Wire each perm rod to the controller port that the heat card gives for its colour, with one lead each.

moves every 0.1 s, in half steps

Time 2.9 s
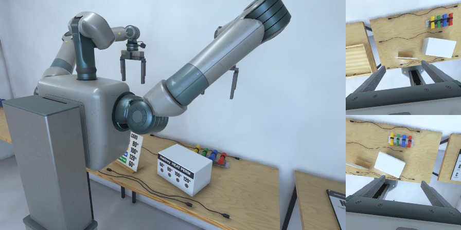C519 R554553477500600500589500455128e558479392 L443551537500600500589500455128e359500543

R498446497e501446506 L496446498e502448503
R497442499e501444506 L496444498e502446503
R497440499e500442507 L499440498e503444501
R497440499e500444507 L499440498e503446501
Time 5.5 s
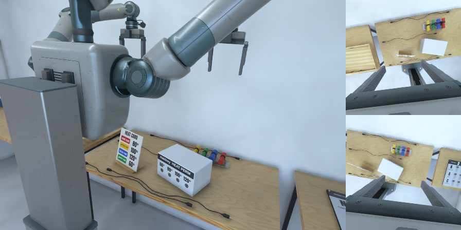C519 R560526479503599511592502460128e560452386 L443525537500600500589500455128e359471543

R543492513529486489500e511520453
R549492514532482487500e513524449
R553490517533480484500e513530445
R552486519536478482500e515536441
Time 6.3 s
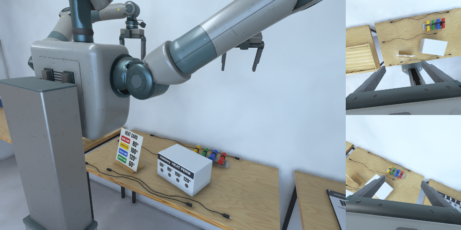C519 R578522486513583554599494485128e565463366 L443525537500600500589500455128e359471543

R541464529547466466500e519566439
R535458530549464462500e519572443
R527450532551464457500e520578445
R517442532552464451500e520580452
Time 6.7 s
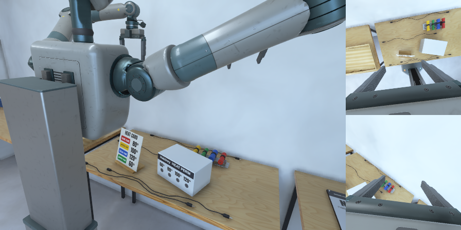C519 R584516491515565575598478500128e568475355 L443525537500600500589500455128e359471543

R507432531553464446500e521584458
R497424530556464442500e521588466
R486416527557464436500e524592474
R473412521557464432500e523594481
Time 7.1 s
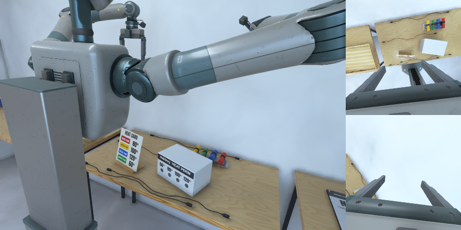C519 R585505496513534593584447507128e571489348 L443525537500600500589500455128e359471543

R461410517557466425500e525594491
R448416511556468423500e524590501
R436424507555470421500
R427436503553472422500
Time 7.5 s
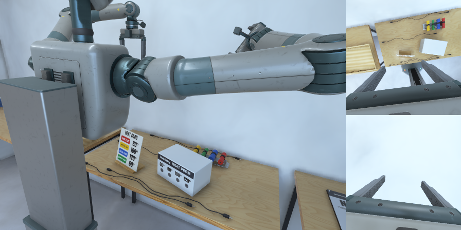C519 R577490499499495600548412496128e574504347 L443525537500600500589500455128e359471543

R421452502550472424500
R418474501545474425500e527578532
R419496503542476427500
R418518504537478427500
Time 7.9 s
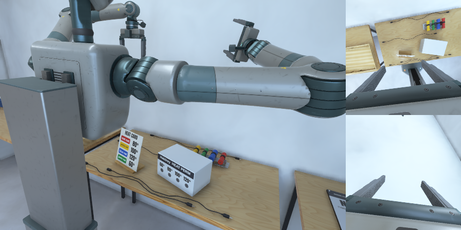C519 R565486500478475594509403476128e579517352 L443525537500600500589500455128e359471543

R418538509532478431500e525566548
R419560513528478431500e521558553 Le503498501
R418578516523476431500e522550555
R416594520521476431500
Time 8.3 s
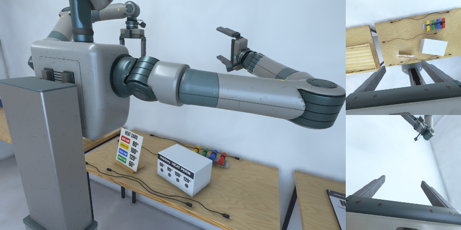C519 R552495502456473586476411460128e582526359 L443525537500600500589500455128e359471543

R414610521517474428500
R414622521513472430500
R416634520511470430500e516534568
R418642516508468429500e515526566
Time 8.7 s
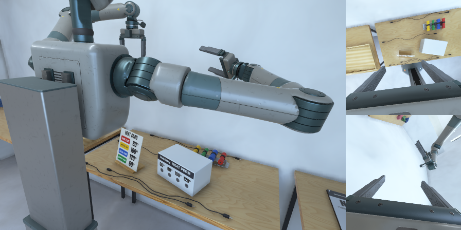C519 R539516506435488575452430447128e585533369 L443525537500600500589500455128e359470543

R423650513507468428500e514516571
R430656508505466429500e512518573
R441662504503464430500e510514574
R452664499499464430500e509510575
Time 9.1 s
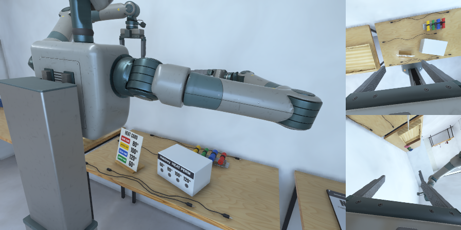C519 R528542508422514561440455434128e587536380 L443524537500600500589500455128e359471543

R466664495499464430500e507506576
R479662492496464429500e507502571
R493656488494464430500e505496572
R508648486494464433500e503496569
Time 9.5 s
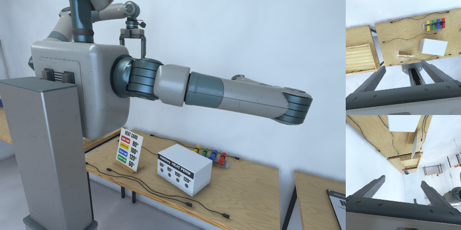C519 R524565507422542547441475424128e588537391 L443525537500600500589500455128e359471543

R521640485492464434500e502494567
R534632483491466437500e501490566
R545620481490468438500e500486564
R555606482489470441500e499482559
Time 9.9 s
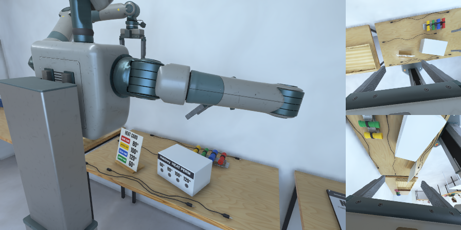C519 R531591504437572528453492412128e588536400 L443525537500600500589500455128e359470543

R560594484490470443500e498482558
R568582484490472445500
R570570487489474448500
R573556488488476451500
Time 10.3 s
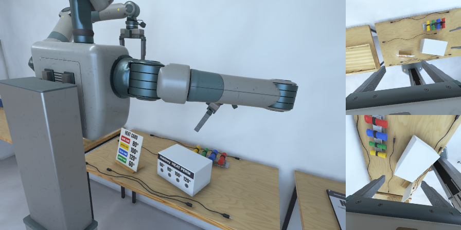C519 R542604502458590515466499406128e588533408 L443525537500600500589500455128e359471543

R572546491489478452500e495480545
R570536492491480456500
R566528492492484460500
R561520493492486465500
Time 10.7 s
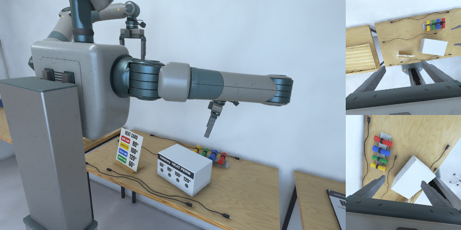C519 R552610501478597507476501403128e587530414 L443525537500600500589500455128e359470543

R556514496493488469500
R550510497493488474500e495488529
R543506497493490478500e495488526
R534502498496492482500e497488521
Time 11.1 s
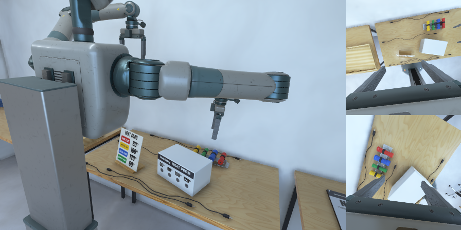C519 R562613500494600501484500401128e587528418 L443525537500600500589500455128e359470543

R524500497498494485500
R515498498498498489500
R508498497
hold
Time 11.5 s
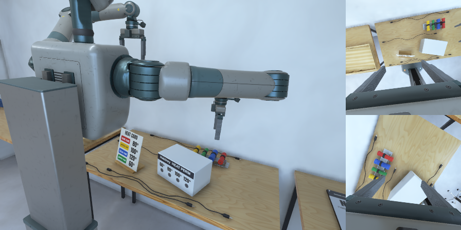C519 R565613500500600500485500401128e586527419 L443525537500600500589500455128e359471543

R499498498
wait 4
R496496498
R495496496
hold
R496496498
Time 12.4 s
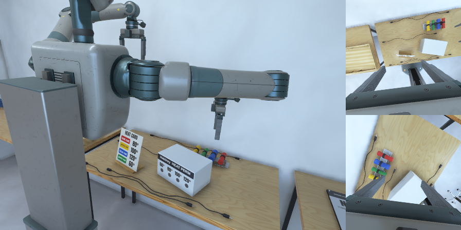C519 R565613500500600500485500401128e586527419 L443525537500600500589500455128e359471543

hold
hold
R497506502500500500490 L489528512500498500485
R496516505500500500474 L478560525500492500465
R494528509 L468596539500482500500
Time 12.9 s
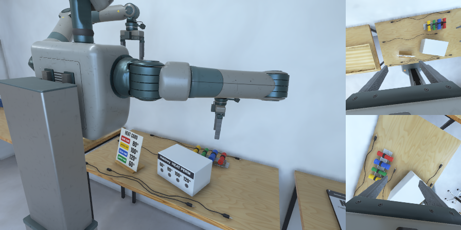C519 R565613500500600500485500401111e586528419 L442527537500600500589500455110e358473544

R494536513499502498479 L462614549500472500478e461562524
R493544516499506498500 L458624554500464500500e460564523
R492550517500508500477 L457626552502458499480e461564520
R492554517500510500500 L459628551502456499500e462568519
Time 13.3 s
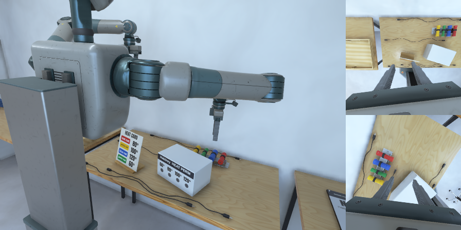C519 R564621503500600499483499402057e585531423 L436548547500600500596500473053e351483548

R494556518502510499477 L459628551502456499480e466570517
R493558519502510499500 L459628551500456500500e469570515
R494558520502510499496 L460628553500456500497e472568512
R493560519500510500500 L460628553502454499500e474568511
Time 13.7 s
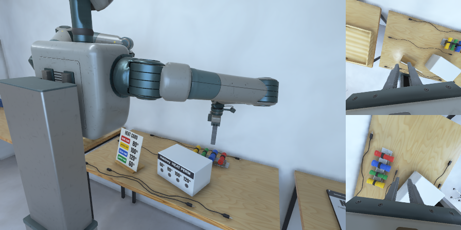C519 R563631506500600500477500403030e583536428 L430569556500600499600500498030e345494550

R493558519500510500500 L460628553502454499500e480566510
R494560518500510500500 L459628551502454499500
R493558519502510499500 L459628551502456499500
R493560519502510499500 L460628553502456499500
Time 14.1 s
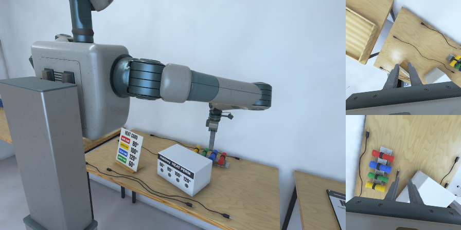C519 R563640509500600499472499404030e581541433 L424588564500600500598500521030e341505551

R493558519502510499500 L460628553501456502500
R493560519500512500500 L460628553501454502500e500562507
R496560519500512500500 L460628553502454499500
R494560520500510500500 L460628553502454499500
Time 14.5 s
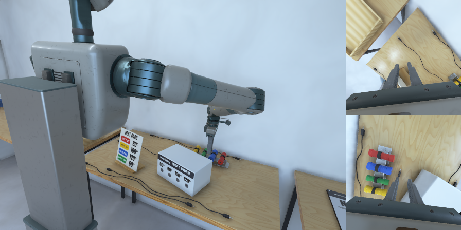C519 R561651513500600499465499406030e578548437 L417613574500600499587501549030e340516552

R494558518502510499500 L460628553502456499500
R493558519502510499500 L461628550502456499500
R494558518502510499500 L462628552503456501500e522568505
R495556515500510500500 L463628551503454501500e529570505
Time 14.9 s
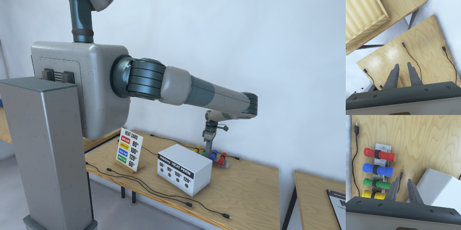C519 R561661516500600499460499408030e574554442 L411634583500600499572501569030e341528553

R496550512500508500500 L463628551503456501500e533576503
R497546507 L464630548502456499500e533580500
R496540505 L464628548502460499500e539584499
R498534501502502499500 L470622542502470499500e546582498
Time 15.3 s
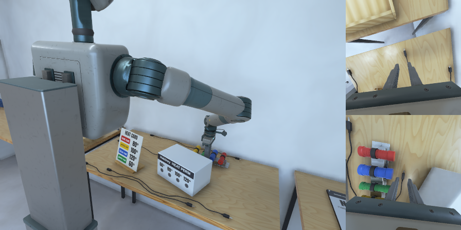C519 R560670518500600499457499410030e570559445 L405656592500600499552501585030e346540553

R499530498 L474610535503480501500
R499522498 L485588521503490501500
R499516498 L492564510
R501510497 L498538501502498499500
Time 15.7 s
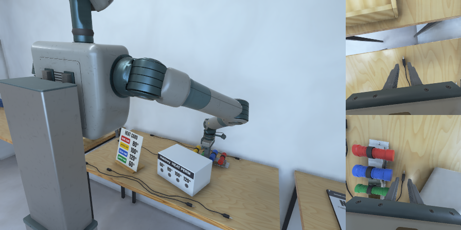C519 R560674519500600500456500410030e569562446 L401673597499600499545501590030e352551552

hold
hold
hold
hold
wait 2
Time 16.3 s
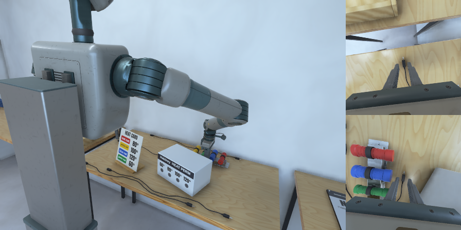C519 R560675519500600500456500410030e569562446 L401675597500600500544500590030e352553552

R501498497 L500494496
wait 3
L501498497
hold
hold
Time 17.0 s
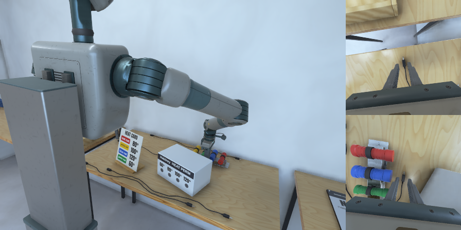C519 R560675518500600500456500410030e569562446 L401675596500600500544500590030e352553552

R499514498500498500491 L502514499500500500491
R500528500 L501528502500502500500
R499540498 L503540501
R500540500 L501540502
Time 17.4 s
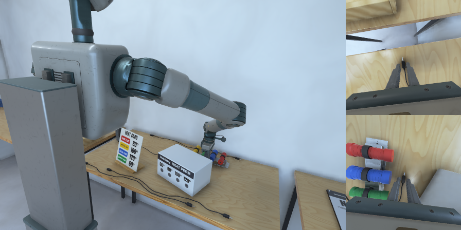C519 R560680519500600499457499410021e567565447 L402679597500600500545500589021e354556551

R497534499 L500534500
R499526498 L499526498
R501514497 L499514498
R499508498 L498508497
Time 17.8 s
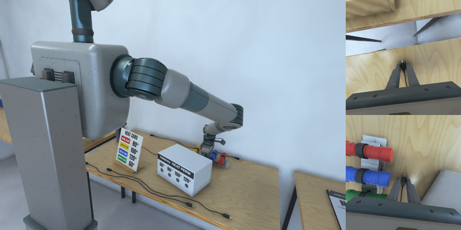C519 R560684519500600500457500410021e565568448 L402683597500600500545500589021e357560551

hold
hold
R499506498500500500497 L498506497500500500497
hold
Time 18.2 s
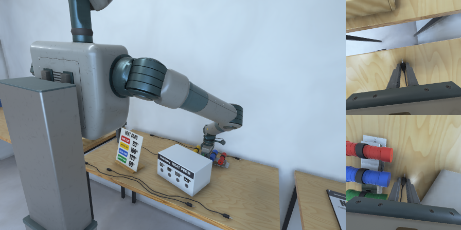C519 R560684519500600500457500410019e564568448 L402683597500600500545500589018e357560551

R499506498500500500481 L499506498500500500482
hold
hold
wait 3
R499490498 L499484498
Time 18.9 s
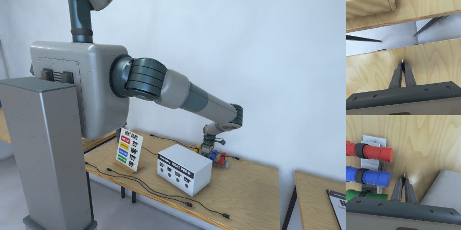C519 R560684519500600500457500410011e564568449 L402683597500600500545500589011e357560550

R499472498 L503462493
R501456494500494500500 L519446481500502500500
R505446490500486500500 L538438462500506500500
R508452483500476500500e519466493 L564442439500516500500
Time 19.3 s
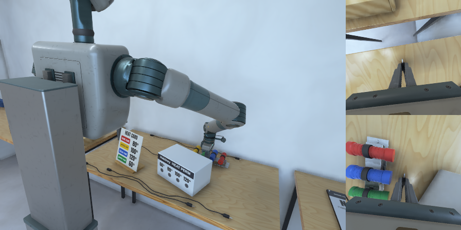C519 R561678519500600500459500409011e567564447 L404677595500600500546500589011e354555552

R512460481500470500500 L585444424500526500500
R514468482500466500500 L597448414500536500500e541464517
R516472483500464500500 L604450409498542501500
R517474482500462500500 L605452407498546501500
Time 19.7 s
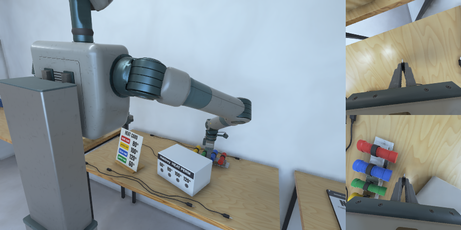C519 R562673516500600500474500403011e571559444 L417670584500600501558499581011e358548554

R516472481500462500500 L602452406498546501500
R515474479500462500500 L601452404500546500500
R515474479499462498500 L601452404500546500500
R518474479499462498500 L601454404501546502500e582476508
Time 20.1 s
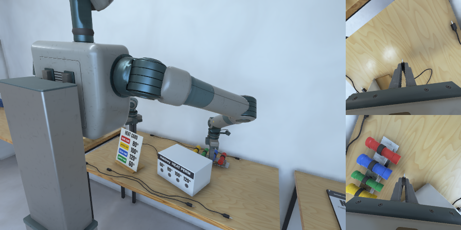C519 R565669513500600500496500400011e574556440 L434662569500600501578500563011e368544556

R519474481500462500500 L601454404501546502500
R522476482500462500500 L600454407500546500500
R522476482500462500500 L600454403498546501500
R520476483500462500500 L597454402498546501500
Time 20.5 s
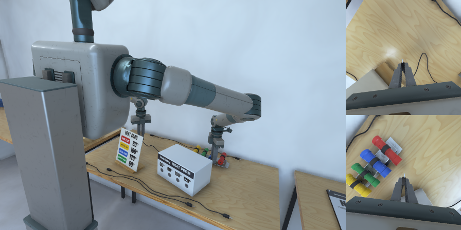C519 R569665511500600500518500402011e576553437 L451655554499600501591500541011e382540557

R520476483500462500500 L595454399500548500500
R522478482500462500500 L589456393500548500500e598480486
R523478484500464500500 L581456388499548498500e602478482
R523480484500464500500 L570460381499546498500
